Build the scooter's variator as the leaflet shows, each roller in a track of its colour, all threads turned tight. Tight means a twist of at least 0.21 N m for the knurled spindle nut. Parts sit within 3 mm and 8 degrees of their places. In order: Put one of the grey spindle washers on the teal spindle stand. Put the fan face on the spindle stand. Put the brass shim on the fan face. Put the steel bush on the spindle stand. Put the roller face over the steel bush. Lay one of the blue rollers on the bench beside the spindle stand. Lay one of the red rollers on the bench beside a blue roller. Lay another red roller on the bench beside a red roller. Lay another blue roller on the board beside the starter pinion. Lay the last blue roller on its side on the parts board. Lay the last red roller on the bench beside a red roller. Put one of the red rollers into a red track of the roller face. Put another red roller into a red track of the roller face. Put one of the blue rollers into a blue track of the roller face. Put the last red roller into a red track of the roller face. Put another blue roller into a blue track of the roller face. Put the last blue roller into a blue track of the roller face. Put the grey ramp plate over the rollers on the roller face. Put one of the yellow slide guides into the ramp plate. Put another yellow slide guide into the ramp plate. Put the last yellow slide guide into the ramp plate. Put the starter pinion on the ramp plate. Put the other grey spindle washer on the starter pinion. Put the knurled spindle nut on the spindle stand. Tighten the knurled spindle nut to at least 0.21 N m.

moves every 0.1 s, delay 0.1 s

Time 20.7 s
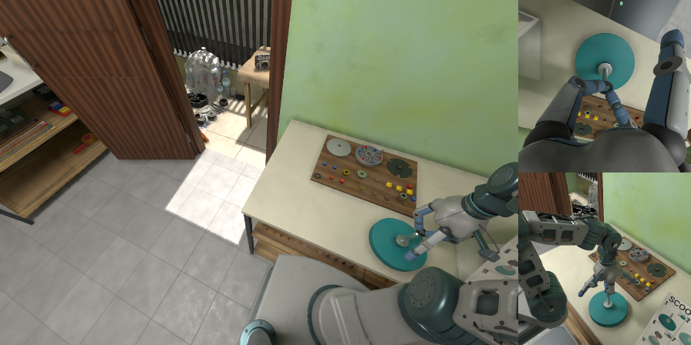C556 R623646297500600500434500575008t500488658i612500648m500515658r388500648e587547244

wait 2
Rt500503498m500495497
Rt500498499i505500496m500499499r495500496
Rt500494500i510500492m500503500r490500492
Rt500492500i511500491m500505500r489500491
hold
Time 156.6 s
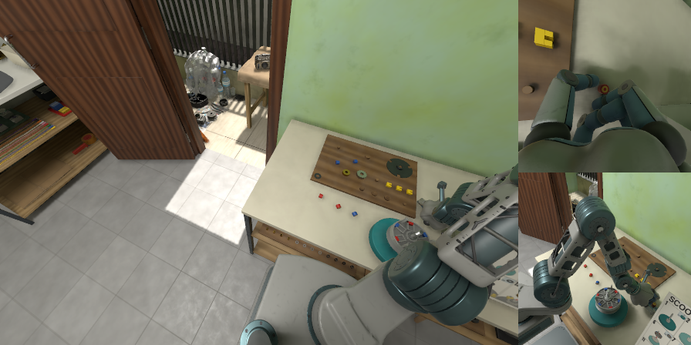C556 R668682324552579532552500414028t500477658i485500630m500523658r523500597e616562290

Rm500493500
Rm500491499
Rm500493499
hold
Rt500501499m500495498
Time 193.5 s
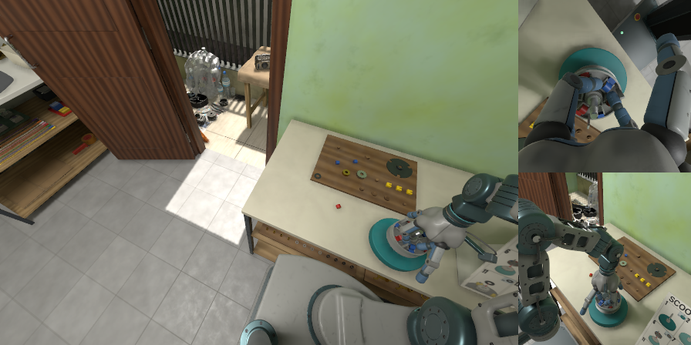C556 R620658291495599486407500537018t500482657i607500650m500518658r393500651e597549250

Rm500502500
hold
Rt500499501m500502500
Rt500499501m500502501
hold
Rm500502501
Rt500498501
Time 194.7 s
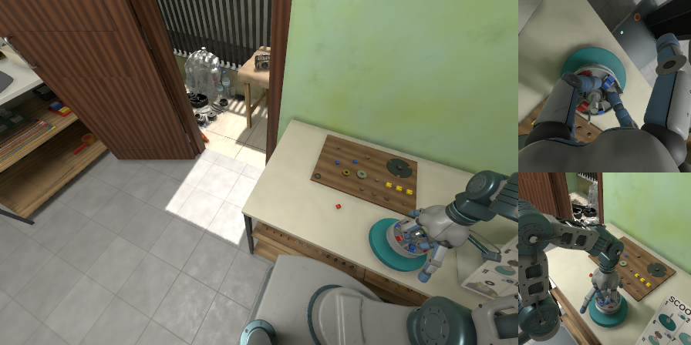C556 R620651291495599486408501538023t500479658i607500650m500521658r393500651e596548247

R485476515502510500500i509500495r488500492
R471494529503519499500i509500494r488500492
R463510537503525498500i509500493m500499500r490500492
R461520539503526498500i508500493r494500495
R460525539503526498500i506500495r496500496e501504533
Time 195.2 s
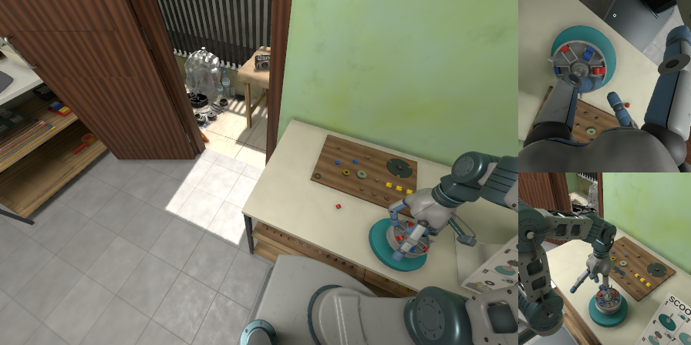C556 R606651306495600493425501566020t500480657i620500641m500520658r379500641e593548252

R460527540503527498500i504500497e499506537
R460526539503527498500
R461525539503526497500r499500499
R464524536502523497500
R469522530502520497500
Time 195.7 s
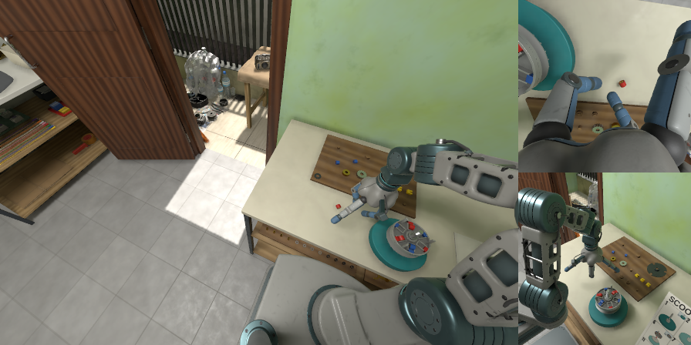C556 R586665326498600498463501593020t500480657i624500638m500519658r376500638e590551273

R477521523502515498500
R484520515502510499500
R492517508501506500500
R498512503
R501506500
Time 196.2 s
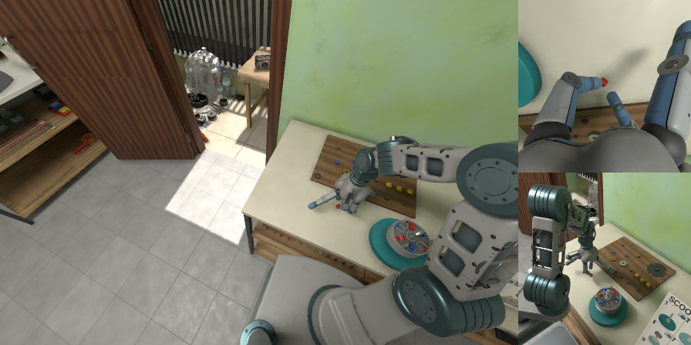C556 R578674333500600500480500598020t500480657i624500638m500519658r376500638e585555286

hold
R500500500
hold
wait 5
R500505500t500497500m500503500
R500510500
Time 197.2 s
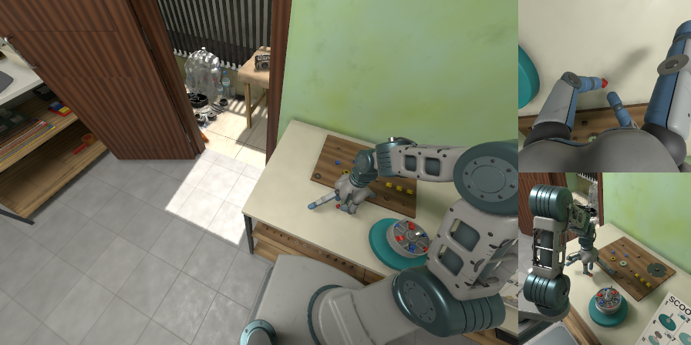C556 R578675333500600500480500598020t500480657i624500638m500519658r376500638e585556287

R500514500
R500514500
R500511499
R500507499
R500504500
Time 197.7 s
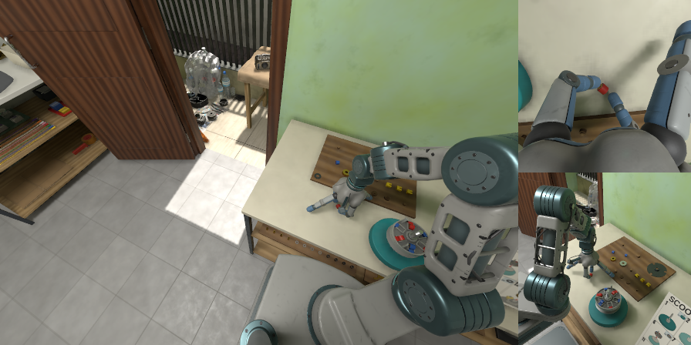C556 R578681333500600500480500598026t500478657i624500638m500522658r376500638e584558291

hold
hold
hold
Rt500505500m500495500
hold
Rt500505500m500495500
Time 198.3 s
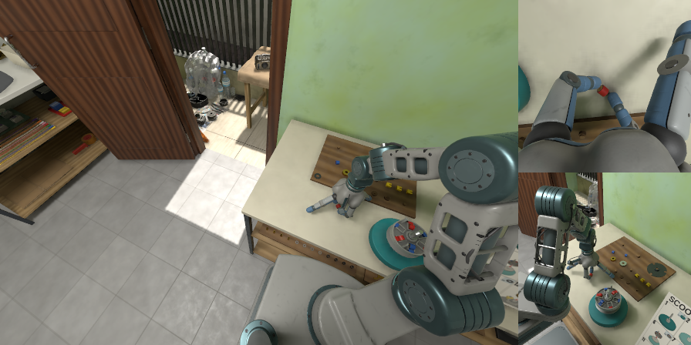C556 R578682333500600500480500598019t500481657i624500638m500519658r376500638e584558291

Rt500505500m500494500
Rt500505500m500495500
Rt500505500m500494500
Rt500502499m500496498
R500500500t500503497i497500503m500493495r504500504
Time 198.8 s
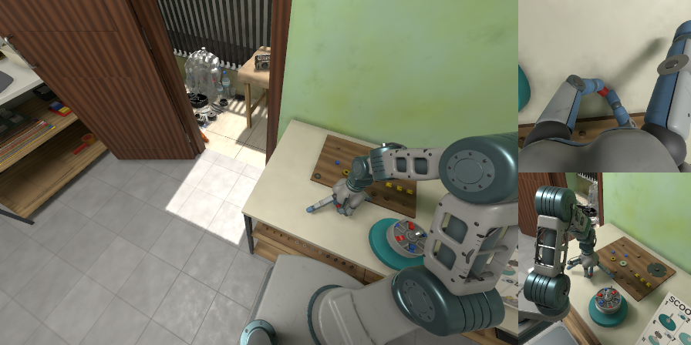C556 R578682333500600500480500598011t500485658i624500638m500515658r376500638e584558291

Ri494500505r507500506
Rt500506498i493500506m500491497
Ri494500505m500492497r506500505
Ri493500505r506500505
hold
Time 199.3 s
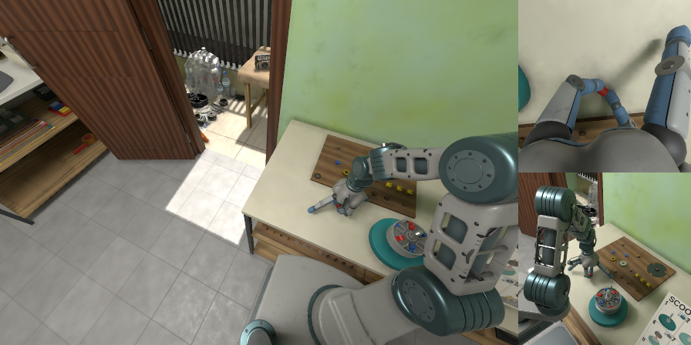C556 R578682333500600500480500598010t500486658i616500645m500514658r385500646e584558291

Ri496500503r502500501
R500496500i495500503r499500499
R500490500
R500479500
R500468499i498500501
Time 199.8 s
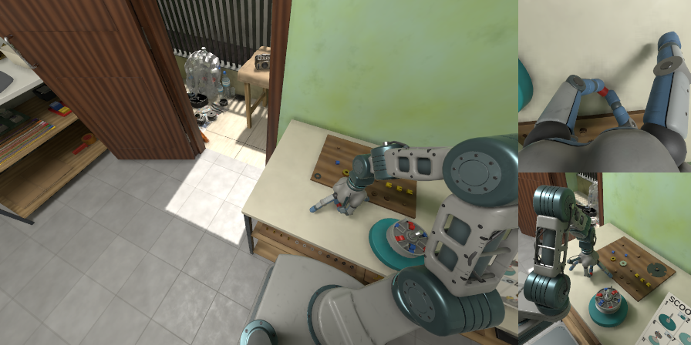C556 R578675333500600500480500598010t500486658i608500650m500514658r386500646e585556288

R505461496500503499500
R513459489500509498500
R523461481500515498500
R531466473500520498500
R537470468499524497500
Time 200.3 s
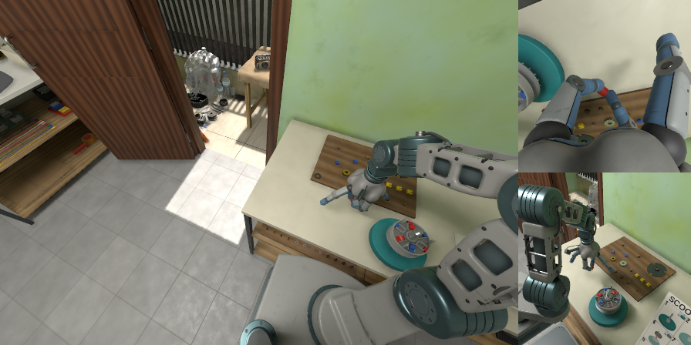C556 R589656324503600501504499600010t500486658i607500650m500514658r385500646e589549268

R541474465498527496500
R543476464498529496500
R544476462498530496500
R543478463498529496500
R542481464497528496500
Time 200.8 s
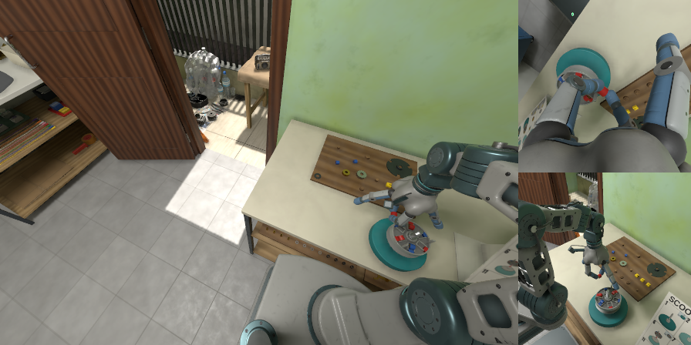C556 R609644307508600496548500587010t500486658i607500650m500514658r385500646e591547246

R540488467497527497500
R537498469497525497500
R530509476498519497500
R519521485498512498500
R510527492499506499500e509501511
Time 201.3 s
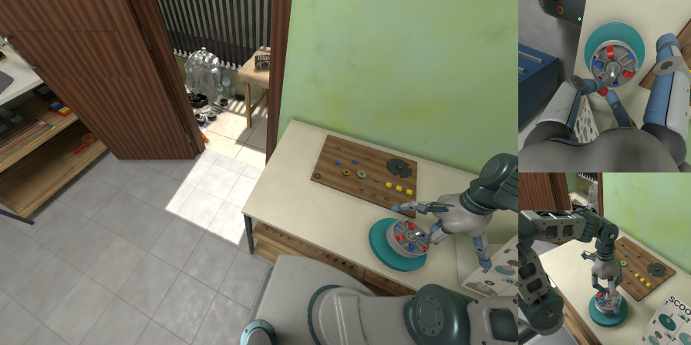C556 R626647292509599488579500562010t500486658i607500650m500514658r385500646e592547243

R503528497e509502512
R500522499e507502511
R499516500500500500500e504502508
R500509500
hold
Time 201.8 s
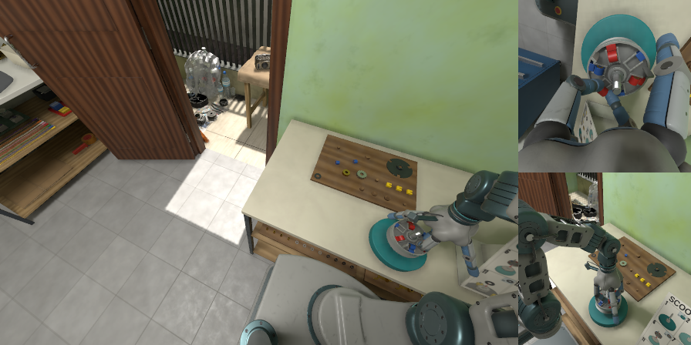C556 R627655292509599488579500561010t500486658i607500650m500514658r385500646e595548248

hold
hold
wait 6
R499503501500499500500
R499506501500498500500
R500508501500498500500
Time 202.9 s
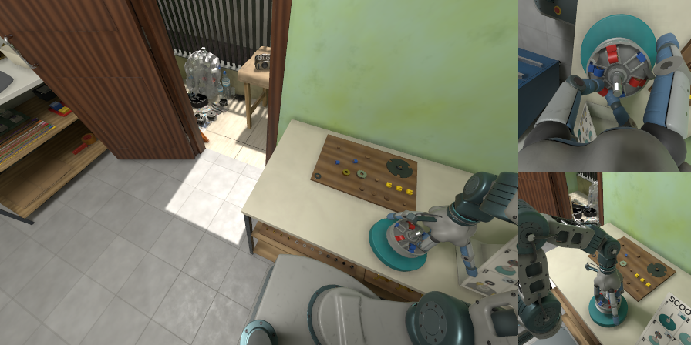C556 R627657292509599488578500562010t500486658i607500650m500514658r385500646e595548249

R500506500
R500503500
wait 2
Rt500504498m500494497
R500499500t500501499m500498499
Rt500499500m500501500
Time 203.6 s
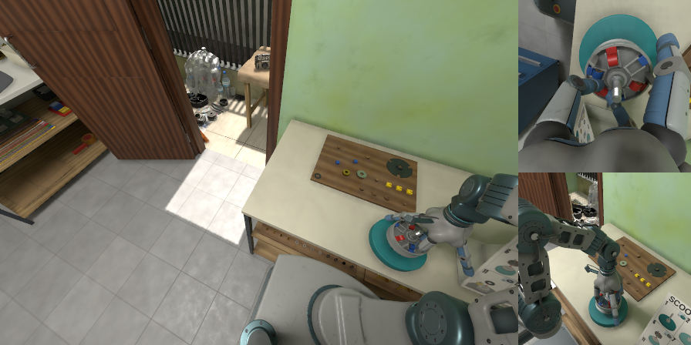C556 R627658292509599489578500563010t500486658i607500650m500515658r385500646e595548250

Rt500497500m500503500
Rt500495500m500505500
Ri508500495m500505499r495500496
Rt500496500i511500492r493500495
Rt500497500i512500491r494500495
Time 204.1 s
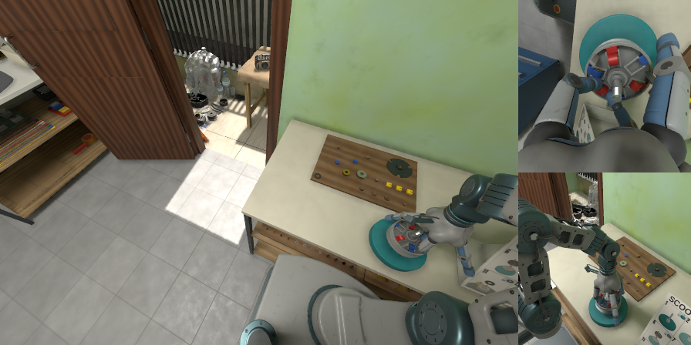C556 R627658292509599488578500563019t500481657i613500647m500519657r382500643e595548250

Ri510500492m500503500r495500495
Rr496500496
Ri504500497m500502501
Ri502500498
hold
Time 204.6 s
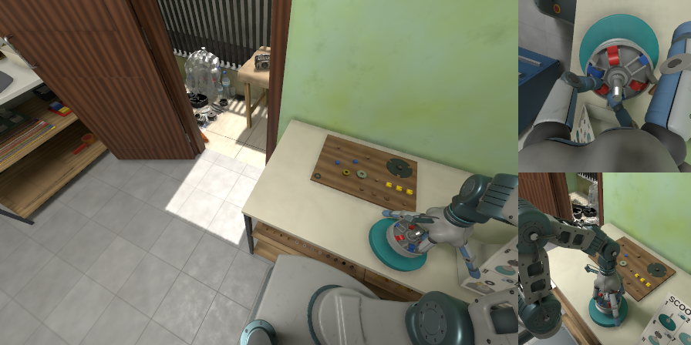C556 R627658292509599488578500563021t500480657i624500638m500520657r376500638e595548250

hold
Rm500502502
hold
R500499501t500500501
R500493501m500502501
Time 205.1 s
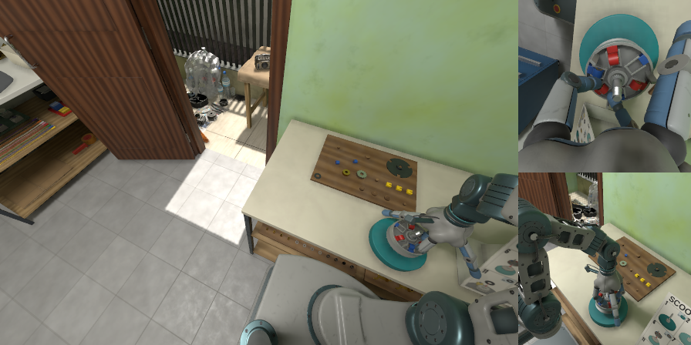C556 R627658292509599488578500563021t500480657i624500638m500520658r376500638e595548250

R499486502
R495477507500501500500t500501500m500499500
R489473517500503500500
R480482533501507501500
R474497546502509501500m500499499
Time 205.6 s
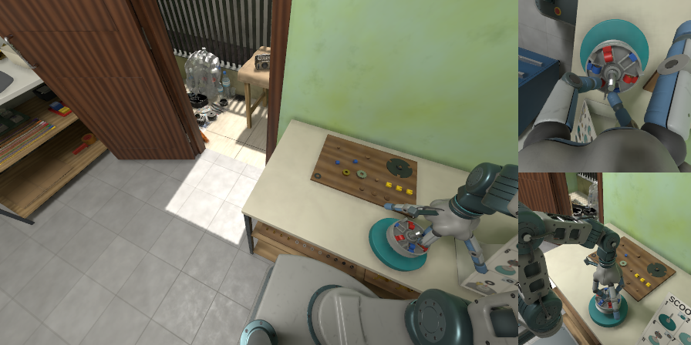C556 R622648300508599489581500559020t500481658i624500638m500520658r376500638e593548249

R474507555502510502500
R478510558502511502500
R484511561503512502500
R488512563503512501500
R493512563503511501500
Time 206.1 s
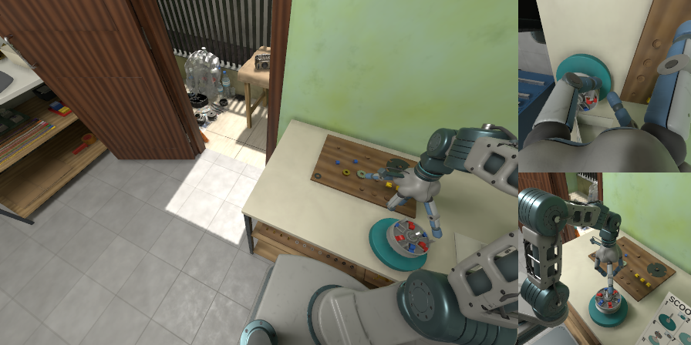C556 R611652330504600491591500541019t500481658i624500638m500519657r376500638e594551276

R496512564504511501500
R499511564504512501500e505522549
R499511564504511501500
R500512563504511500500
R500512563504511500500
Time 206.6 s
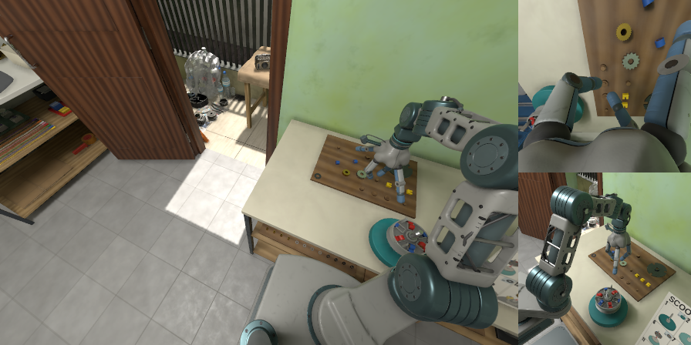C556 R610658364501600496598500522019t500481658i624500638m500519657r376500638e595563303

R501514558504510500500
R501517549503509500500
R501521535503506500500
R501523520502503500500
R502519508
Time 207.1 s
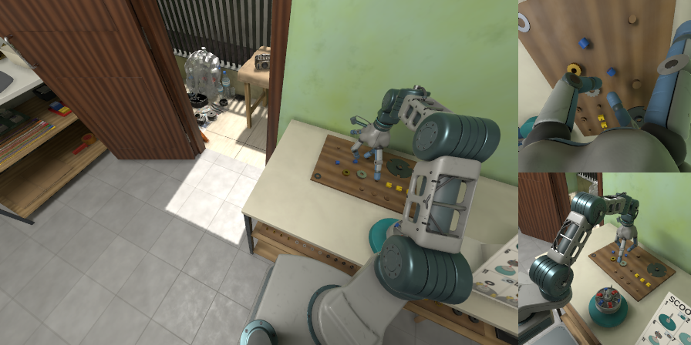C556 R609667385500600499600500509019t500481658i624500638m500519657r376500638e595576321

R502513502
R501506500
hold
R501500500
hold
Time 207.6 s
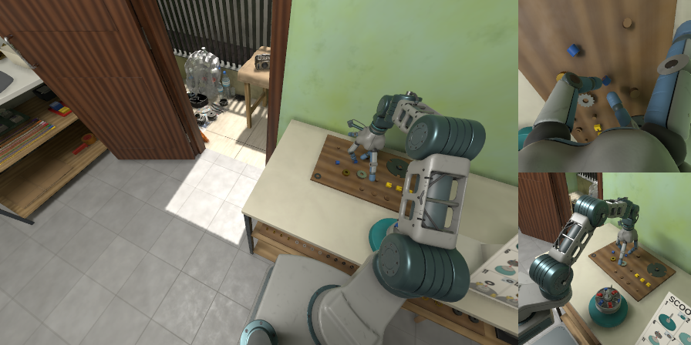C556 R610672387500600500600500508019t500481658i624500638m500519657r376500638e595578322

hold
hold
R500500500500501500500
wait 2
R500505500t500497499m500504500
R499510499500501500500
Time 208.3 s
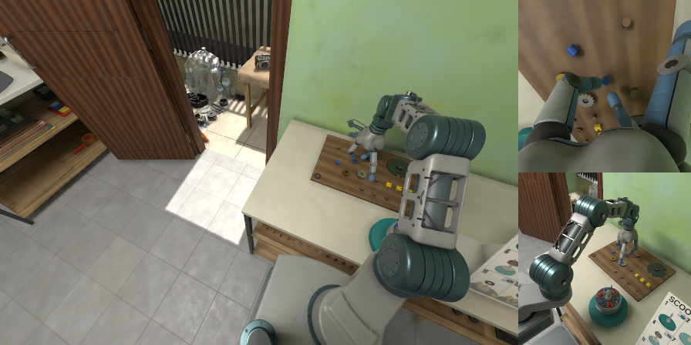C556 R610672387500600500600500508021t500480658i624500638m500520657r376500638e595578323

R499513499t500497500m500503500
R500513500
R500512500
R500508500
R500503500
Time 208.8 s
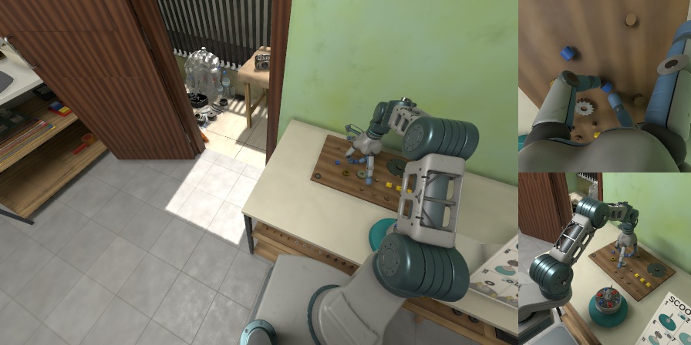C556 R610679387500600500600500507026t500477658i624500638m500523657r376500638e595580324

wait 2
Rt500505500m500496500
hold
Rt500505500m500496500
Rt500505500m500495500
Rt500505500
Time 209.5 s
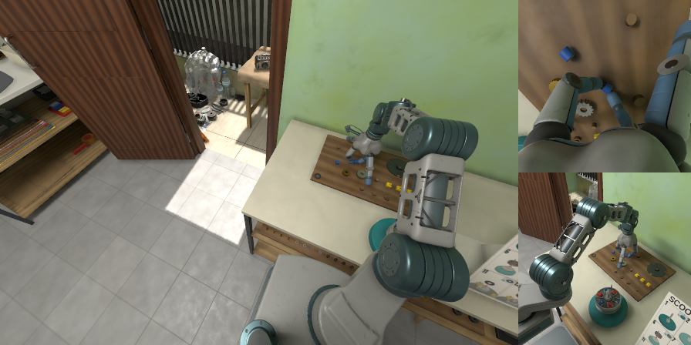C556 R610679387500600500600500507017t500483658i624500638m500519657r376500638e595580324

Rt500505500m500495500
Rt500501500m500499500
Rt500503498i499500501m500495497r502500502
R500501500500501500500t500504497i496500504m500493496r505500504
Rt500505498i494500506r506500505
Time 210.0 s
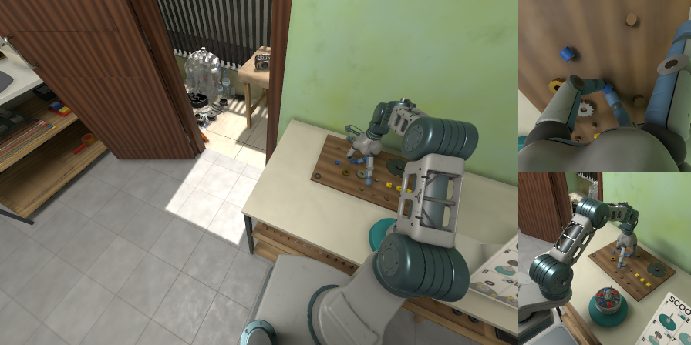C556 R610679387500600500600500506010t500486657i623500639m500516657r378500640e595580324

Rt500505498i493500506r507500505
Rr506500505
Ri497500503r505500504
Ri498500502r504500503
Rr506500504
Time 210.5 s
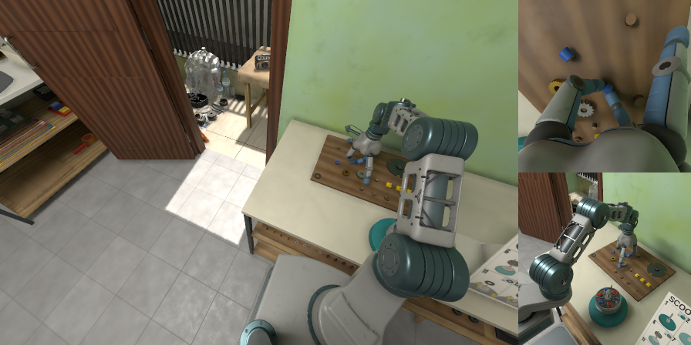C556 R610679387500600500600500506010t500487658i616500645m500516657r386500646e595580324

R500498500
R500492499r505500503
R500486496501499500500
R502480480501496500500
R504477463502492500500e507472462
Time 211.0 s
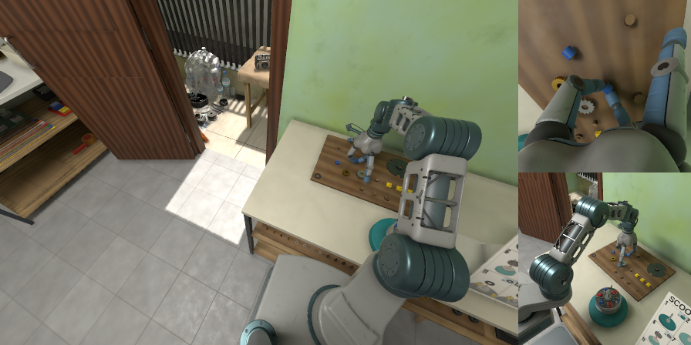C556 R610675385500600501600500507010t500487658i615500646m500516657r392500650e596576320

R506476448502490500500
R507476441503488501500
R506477440503487501500
R506477439502487501500
R506477438502488502500
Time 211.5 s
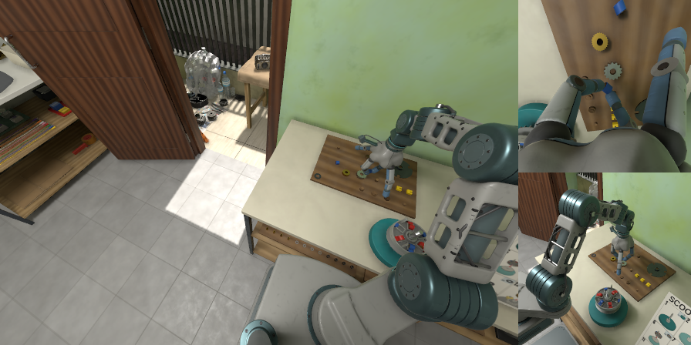C556 R613661354499600507596499529010t500487658i615500646m500516657r392500650e599558290

R506477439502488502500
R507476439502487502500
R507477439501487502500
R506479439501488502500
R506482442501488502500
